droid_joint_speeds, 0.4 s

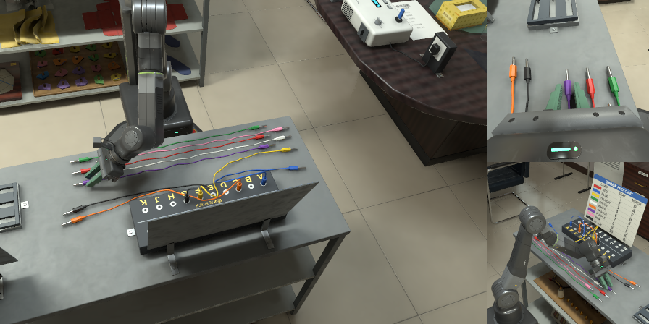R joints 14 31 99 -59 55 -66, 496 -304 21, 0 -72 -70, -100 0 0, 23. Torso joints 227. Base. Camera 1375 -250 1232, -54 29 -79, 33 94 12

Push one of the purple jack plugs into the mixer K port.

[0.00, 0.01, 0.01, -0.01, -0.01, 0.01, 1.00, 0.000, 0.000, 0.000, 0.000]
